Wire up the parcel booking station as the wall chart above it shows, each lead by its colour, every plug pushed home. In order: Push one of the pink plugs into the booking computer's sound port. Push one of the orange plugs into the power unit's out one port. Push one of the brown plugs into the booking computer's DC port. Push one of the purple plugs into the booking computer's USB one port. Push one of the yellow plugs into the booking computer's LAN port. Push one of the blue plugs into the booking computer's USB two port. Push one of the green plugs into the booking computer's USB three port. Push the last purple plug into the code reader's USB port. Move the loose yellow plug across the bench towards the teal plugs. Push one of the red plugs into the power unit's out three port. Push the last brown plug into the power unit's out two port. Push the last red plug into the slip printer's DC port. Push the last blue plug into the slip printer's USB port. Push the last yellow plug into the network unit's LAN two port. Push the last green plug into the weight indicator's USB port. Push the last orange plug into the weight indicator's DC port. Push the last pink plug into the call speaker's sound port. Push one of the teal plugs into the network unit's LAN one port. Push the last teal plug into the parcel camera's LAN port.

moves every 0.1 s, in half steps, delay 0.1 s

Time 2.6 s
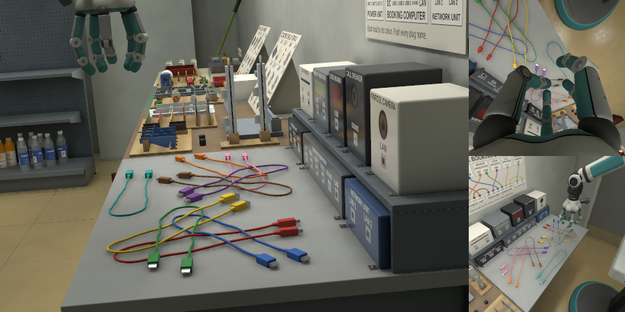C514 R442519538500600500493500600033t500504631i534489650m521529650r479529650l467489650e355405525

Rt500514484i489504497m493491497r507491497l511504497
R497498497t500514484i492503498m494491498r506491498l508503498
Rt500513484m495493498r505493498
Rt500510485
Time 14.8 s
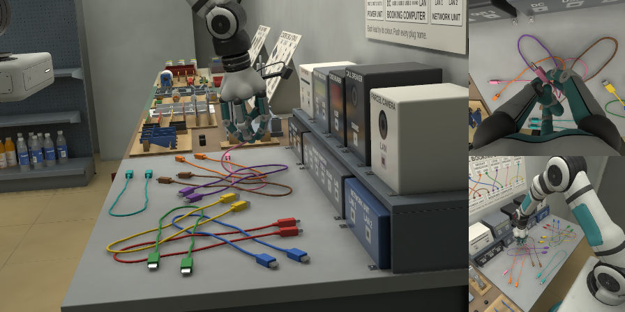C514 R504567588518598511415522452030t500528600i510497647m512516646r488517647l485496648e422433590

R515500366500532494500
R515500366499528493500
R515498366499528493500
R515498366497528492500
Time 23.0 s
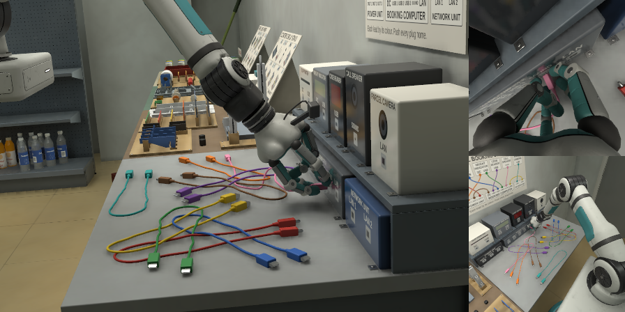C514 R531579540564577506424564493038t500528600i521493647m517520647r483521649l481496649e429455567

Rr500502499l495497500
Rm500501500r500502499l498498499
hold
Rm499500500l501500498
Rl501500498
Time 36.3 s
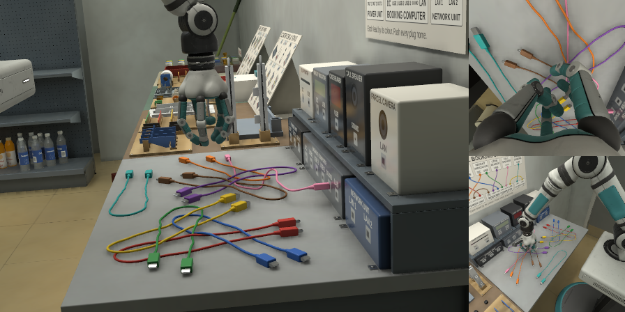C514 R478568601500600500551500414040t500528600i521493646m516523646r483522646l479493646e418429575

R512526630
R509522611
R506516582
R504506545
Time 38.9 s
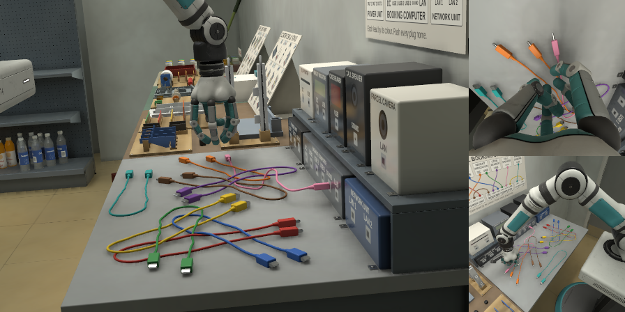C514 R480575630500600500551500414029t500528600i521493646m512516647r488516646l479493646e421440588

hold
R486520518
R475544535502498501500
R476552531
R490544513
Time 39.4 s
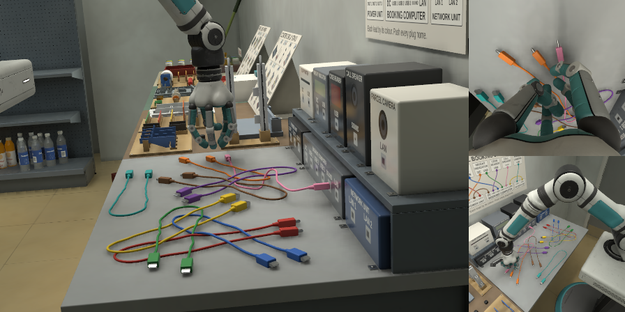C514 R477581634499600501552501415029t500528600i521493646m512516647r488516646l479493646e422444592

R497532503
R498520499
R499508497
R497502497
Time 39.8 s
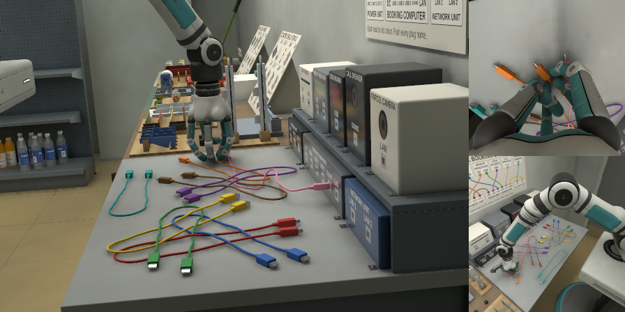C514 R477587636499600501552501415029t500528600i521493646m512516647r488516646l479493646e423448594

hold
hold
hold
hold
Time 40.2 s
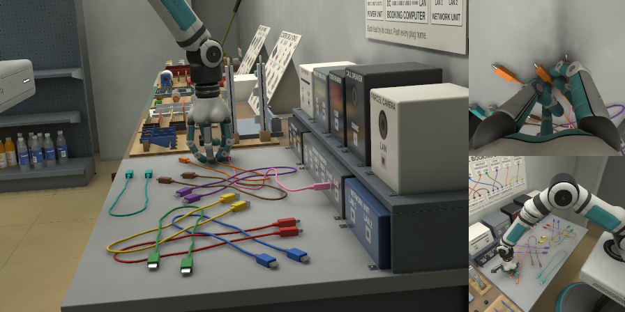C514 R477588636499600501552501415029t500528600i521493646m512516647r488516646l479493646e423448594

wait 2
Ri494502500l506502500
hold
Ri494502500l506502500
Ri494502500l506502500
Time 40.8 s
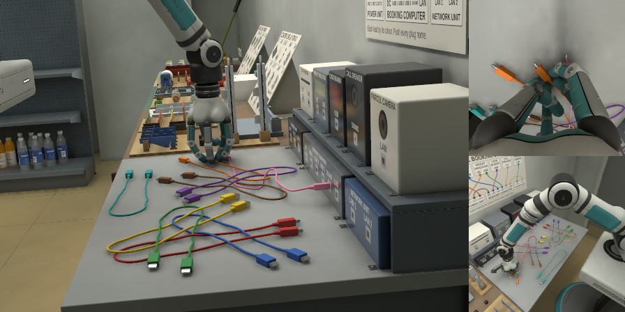C514 R477588636500600501552501415029t500528600i517495647m512516647r488516646l484495647e423448594

Ri494502499l506502499
Ri495502499l505502499
Ri494501499l506502499
Rl506501499
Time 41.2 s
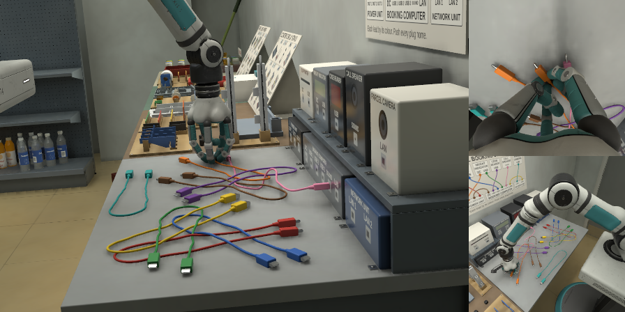C514 R477588636500600501552501415029t500528600i513496647m512516647r488516646l487496647e423448594

Ri494500499
Ri493500498l509500497
Ri491500497l511501495
Ri489500494l512501493
R499496497
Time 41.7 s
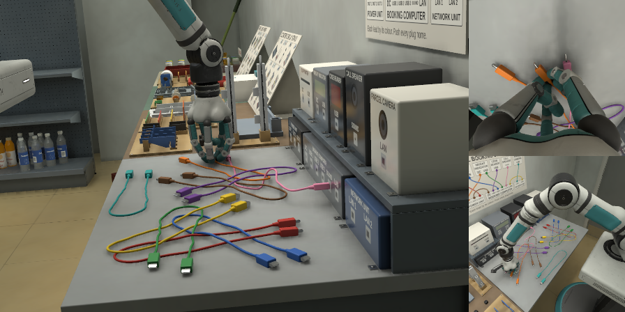C514 R477587636500600501552501415029t500528600i512496649m512516647r488516646l488497649e423448594

R502472501500496500500
R504448502501488498500
R506446502500462496500
R506460502499436493500
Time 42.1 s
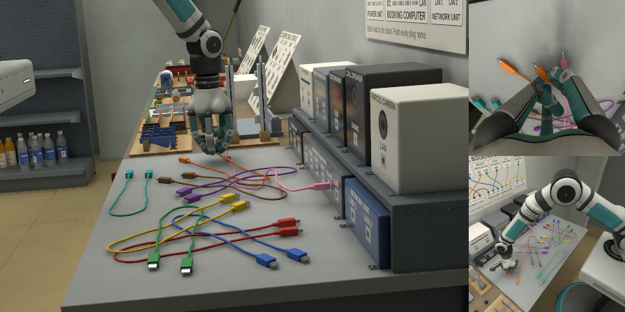C514 R478580636501600501563500422029t500528600i513496648m512516647r488516646l488497648e421443592

R507468505499422493500
R507472505499420493500
R509470506497420492500
R509470506495420491500
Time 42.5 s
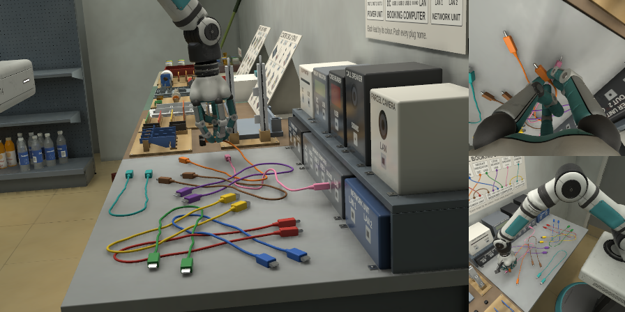C514 R480574637506600501595495469029t500528600i512496648m512516647r488516646l488497648e419439591

R510470508495420491500
R510472508494422493500
R513478510494422493500
R517482511493420491500
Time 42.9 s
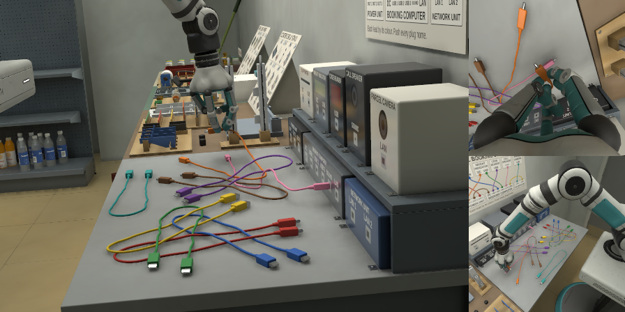C514 R482568640510599502596490527029t500528600i512496648m512516647r488516646l488496648e417437591

R521488513491420490500
R520492515491422490500
R522496515489422491500
R522496515489422491500
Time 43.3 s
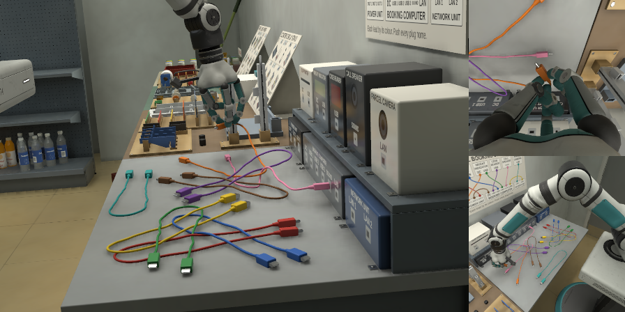C514 R487567643516599503564488576029t500528600i513496648m512516647r488516646l488495648e417438592

R522498515489422491500
R523498513487420490500
R523498513485420490500
R522500515485422490500
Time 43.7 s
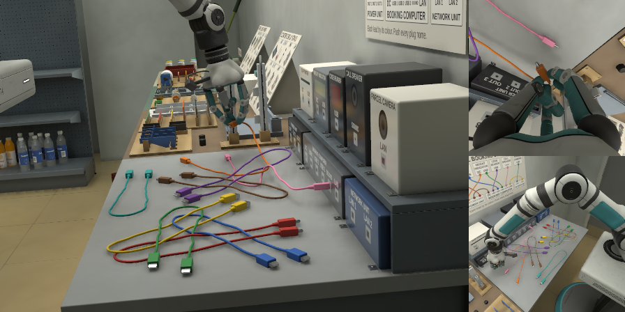C514 R493567647520598504510494599029t500528600i513497648m512516647r488516646l488495648e418441594

R522500515485422490500
R522504515482422491500
R520508515482424491500
R517514511480424492500
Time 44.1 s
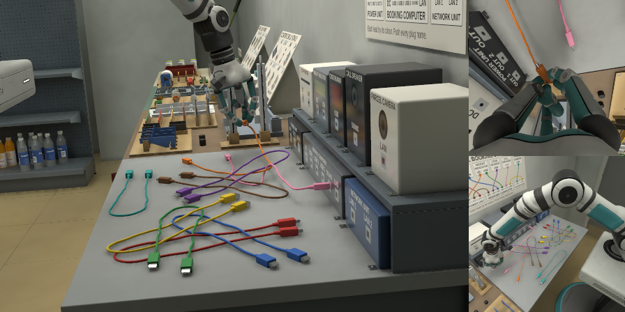C514 R498568650525597504455508589029t500528600i513496648m512516647r488516646l488495648e420445595

R512520507480422492500
R510522508479422494500
R509524506479424494500
R509524506479424494500
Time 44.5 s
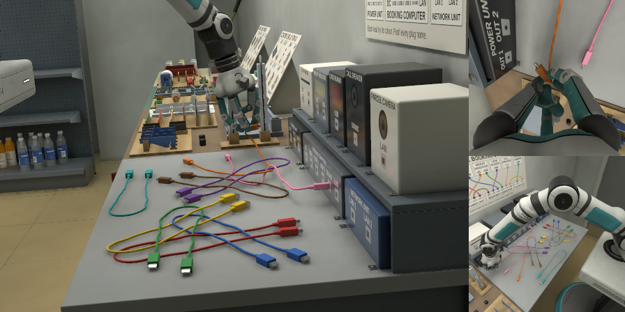C514 R501573652527596504415522549029t500528600i512496648m512516647r488516646l488496648e422450598

R509524504477424493500
R514524503477428493500
R521530502484446496500
R525534502490468498500
